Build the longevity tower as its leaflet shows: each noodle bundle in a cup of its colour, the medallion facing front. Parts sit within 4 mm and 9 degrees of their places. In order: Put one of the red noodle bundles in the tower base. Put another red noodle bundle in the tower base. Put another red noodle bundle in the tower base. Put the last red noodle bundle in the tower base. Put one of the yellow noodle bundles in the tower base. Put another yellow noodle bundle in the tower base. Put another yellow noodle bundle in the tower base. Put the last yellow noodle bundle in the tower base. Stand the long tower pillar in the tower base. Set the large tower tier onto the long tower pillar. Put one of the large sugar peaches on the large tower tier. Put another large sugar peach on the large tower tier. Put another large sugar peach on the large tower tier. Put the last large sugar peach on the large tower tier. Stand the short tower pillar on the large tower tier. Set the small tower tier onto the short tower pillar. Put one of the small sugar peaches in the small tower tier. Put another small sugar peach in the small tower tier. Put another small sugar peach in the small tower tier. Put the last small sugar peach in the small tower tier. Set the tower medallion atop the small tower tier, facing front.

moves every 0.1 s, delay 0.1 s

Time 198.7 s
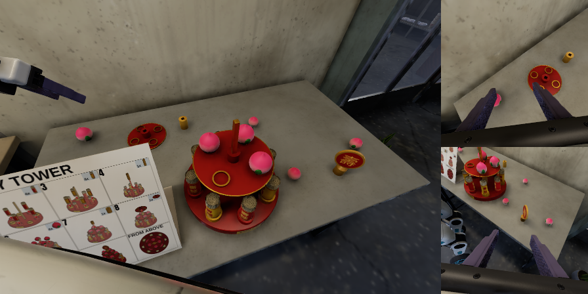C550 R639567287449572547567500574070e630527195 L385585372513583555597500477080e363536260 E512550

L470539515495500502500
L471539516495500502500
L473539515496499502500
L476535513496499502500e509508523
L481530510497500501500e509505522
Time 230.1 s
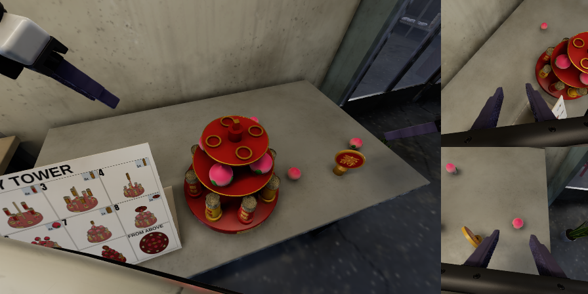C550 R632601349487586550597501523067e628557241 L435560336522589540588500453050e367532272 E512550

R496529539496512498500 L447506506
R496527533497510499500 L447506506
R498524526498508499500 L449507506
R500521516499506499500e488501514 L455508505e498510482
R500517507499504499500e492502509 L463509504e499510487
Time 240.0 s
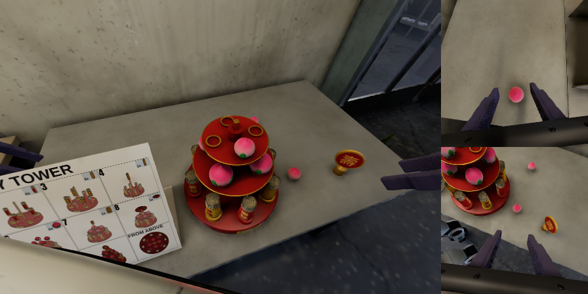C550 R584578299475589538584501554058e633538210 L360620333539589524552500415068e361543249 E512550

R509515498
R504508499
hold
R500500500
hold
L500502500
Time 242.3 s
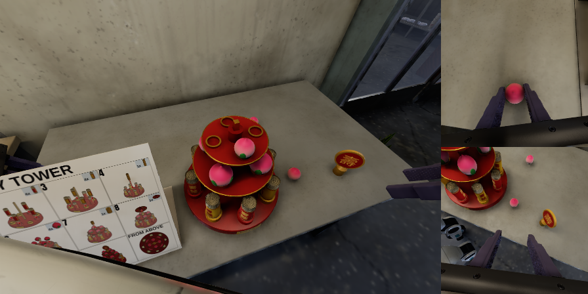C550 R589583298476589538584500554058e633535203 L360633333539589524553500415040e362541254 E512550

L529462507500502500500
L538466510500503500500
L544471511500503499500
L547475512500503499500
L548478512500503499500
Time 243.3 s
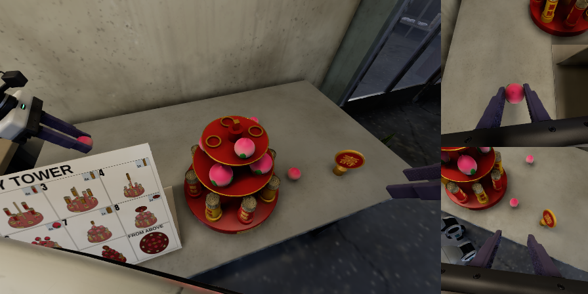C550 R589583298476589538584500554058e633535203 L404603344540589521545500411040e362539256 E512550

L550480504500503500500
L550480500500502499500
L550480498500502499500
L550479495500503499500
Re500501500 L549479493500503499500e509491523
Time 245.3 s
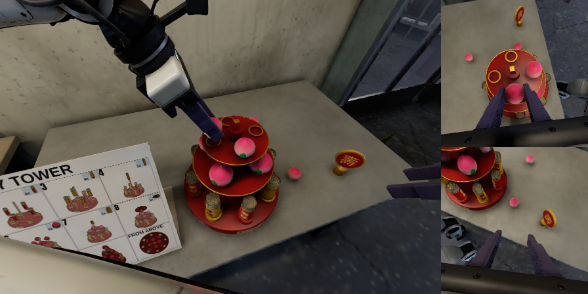C550 R589583298476589538584500554058e633535203 L497569322543589514531500405040e394518304 E512550

hold
L500505500
L500510500e498500499
L500512499
L500510499
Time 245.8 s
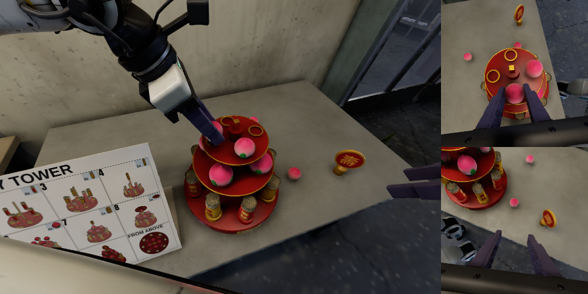C550 R589583298476589538584500554058e633535203 L497572322543589514530500405040e393518303 E512550

L500508500
L500505501
hold
hold
L500500500
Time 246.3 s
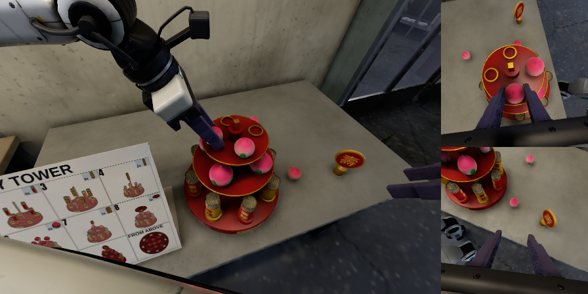C550 R589583298476589538584500554058e633535203 L497575322543589514530500405040e393519304 E512550

hold
L500500500500500500517
hold
hold
hold
hold
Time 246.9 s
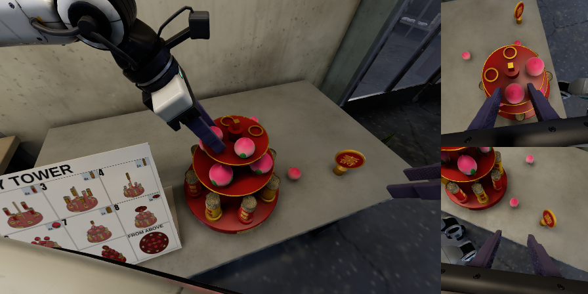C550 R589583298476589538584500554058e633535203 L497575322543589514530500405057e393519304 E512550

hold
R499490501 L499489500
R496484504500498500500 L496477500
R488498515500494500500 L483473502
R480517526500491500500 L469475505
R477527530500489500500 L459482507
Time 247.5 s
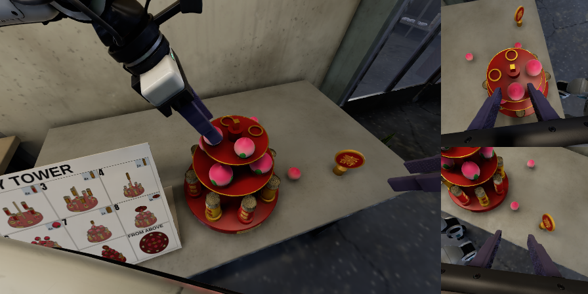C550 R586580301474589537582500557058e633538210 L493567323543589514531500405057e390518301 E512550

R477529529500489500510 L454490507
R478529528501489500500 L452496506
R478530528501489500500 L452500507
R478530527501490500500 L452501507
R479530527501490500500 L452502507
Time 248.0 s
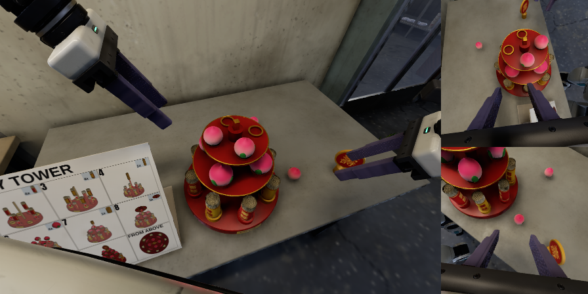C550 R574596317466589530568501574068e631552232 L468562327544589514530500405057e375525286 E512550

R479530527501489500500 L452504506
R480530526501489500500 L452506507
R483528523501491499500 L453509507
R486524518501493499500 L454513507
R492519511501495500500 L457519506
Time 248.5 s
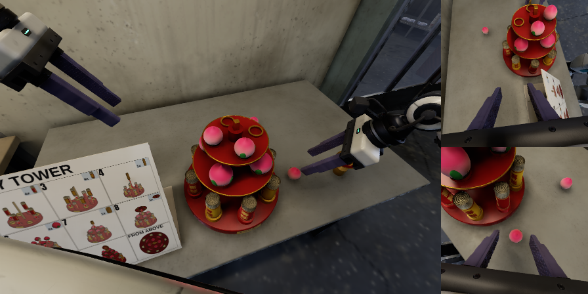C550 R562613331461589523551500586068e622562249 L442564331544589514530500405057e366533270 E512550

R497516504 L462526505
R499509501 L473530503
R500502500500500500500 L484530502
L493525501
L498518501500500500500
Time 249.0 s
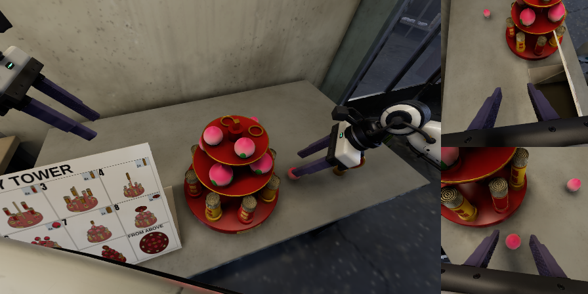C550 R560619334460589521547500588068e620565253 L424579333544589514530500405057e362538259 E512550

R500500500 L499509500
hold
hold
L501500500
hold
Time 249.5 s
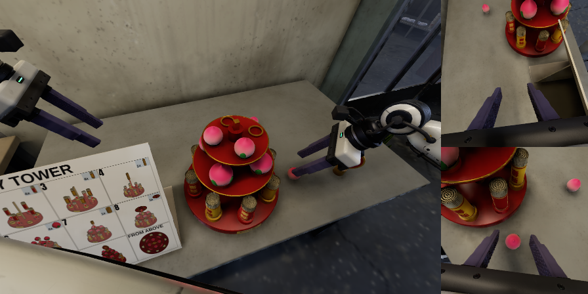C550 R560619335460589522547500588068e620565253 L423583333544589514530500405057e362538257 E512550

hold
R501510500
R501521500
R500526500
R500527500
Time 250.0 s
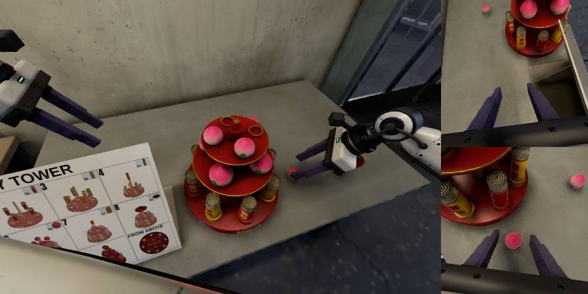C550 R560625335460589521547500588068e619567252 L423583333544589514530500405057e362538258 E512550

R500522500
R500516500500500500460
R500509500500500499460
R500504500500500499460
hold
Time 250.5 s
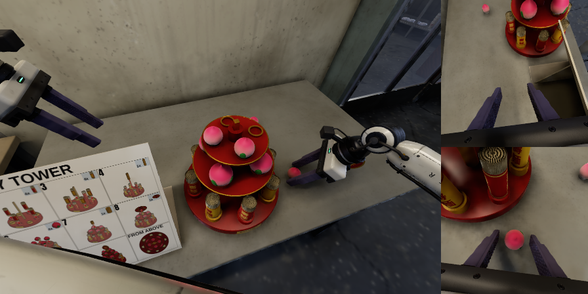C550 R560635335460589521547500588059e618571252 L423583333544589514530500405057e362538258 E512550

R500500500500500500460
R500500500500500501490
R500500500500500501490
R501500500500500500490
hold
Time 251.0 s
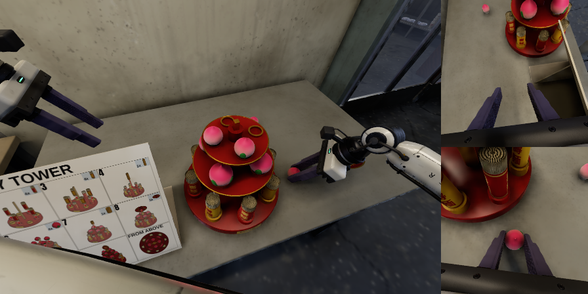C550 R560635335460589521547500588039e618571252 L423583333544589514530500405057e362538258 E512550

hold
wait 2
R499487500
R499473500500499500500
R498459499500497500500
R495450499500495500500
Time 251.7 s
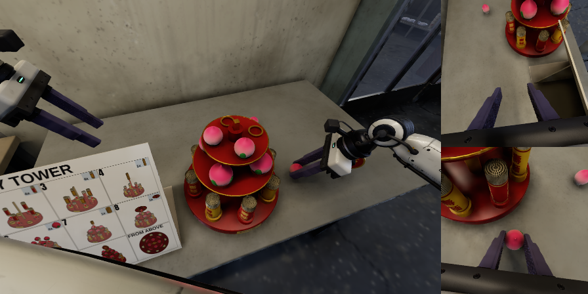C550 R560627334460589521546500589039e618569252 L423583333544589514530500405057e362538258 E512550

R491447498500495500500
R487447498500495500500
R483449498499495500500
R479450498499495500500
R475452497500495500500
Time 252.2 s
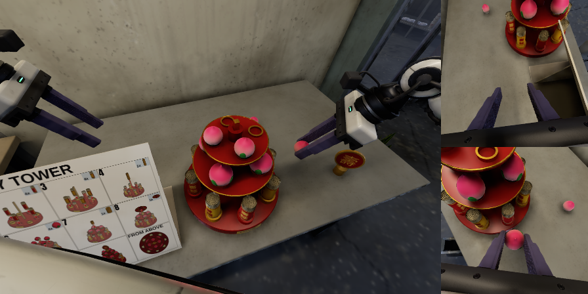C550 R553597334458589517538500593039e618559259 L423583333544589514530500405057e362538258 E512550

R471455496500495500500
R466458496500495500500
R463461496500495501500
R460463496500495501500
R460467496500495500500
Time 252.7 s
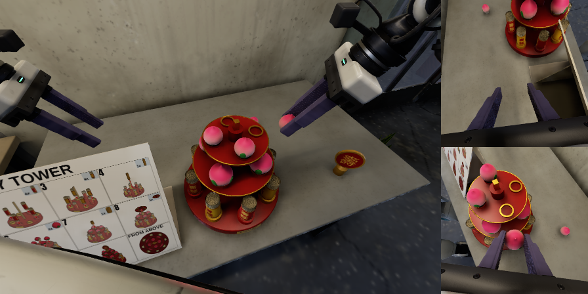C550 R535573332457589513529500596039e610549272 L423583333544589514530500405057e362538258 E512550

R462479496500495500500
R467493496500496501500
R481506498500498501500
R493513500
R498511500
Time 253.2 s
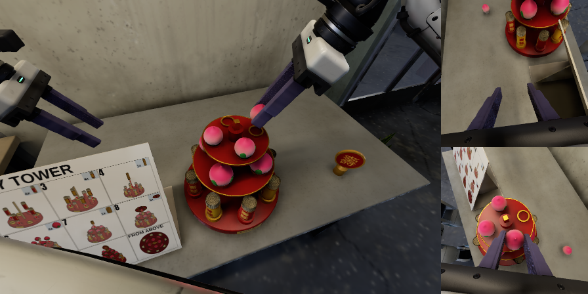C550 R519568330456589510522500598039e600543281 L423583333544589514530500405057e362538258 E512550

hold
hold
hold
R501504500
R501508500
R501510500
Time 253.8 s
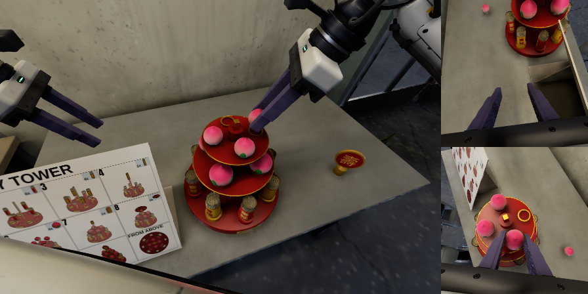C550 R519570330456589510522500598039e600545281 L423583333544589514530500405057e362538258 E512550

R500510501
R500508501
R500505500
hold
hold
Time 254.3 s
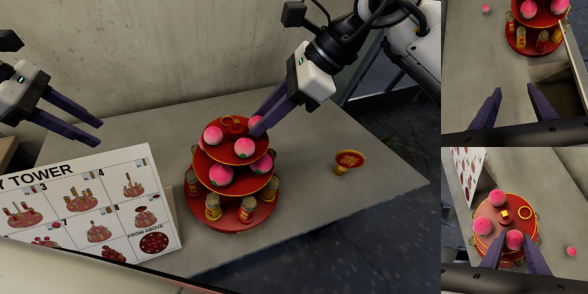C550 R519575330455589510522500598039e601548280 L423583333544589514530500405057e362538258 E512550

hold
R500500500500500499517
hold
hold
hold
hold
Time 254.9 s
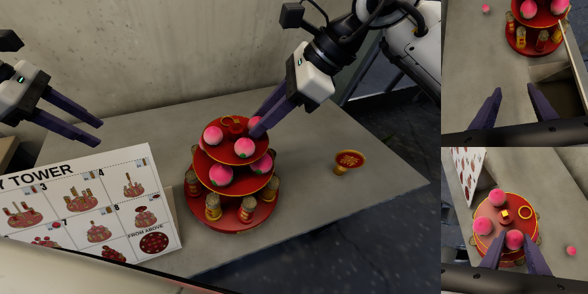C550 R519575330456589510522500598039e600548280 L423583333544589514530500405057e362538258 E512550

hold
hold
hold
R500488500500500501500
R501475502500502501500
R501463508501508502500
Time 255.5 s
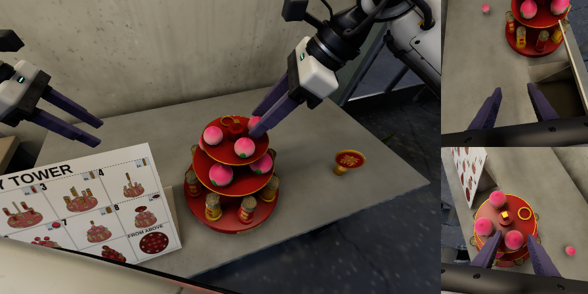C550 R519571330456589510523500597056e600547280 L423583333544589514530500405057e362538258 E512550

R502460517501513503512
R506477532501515504500
R508499544502515504500
R509518547502515504500
R508528544502515504500
